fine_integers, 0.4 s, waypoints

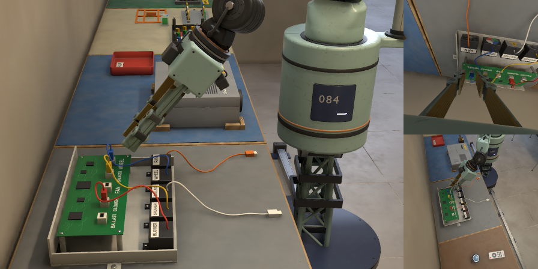R 645 -510 114, 6 -62 -78, 99 11 -1, 34. Base. Camera 1744 -326 648, -90 -4 -43, -4 100 1
64506,-51030,11354,17191,19197,-6114,3379,0,0,0

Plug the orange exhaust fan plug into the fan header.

60508,-42999,14530,19626,22543,-2381,3379,-12,8,-4
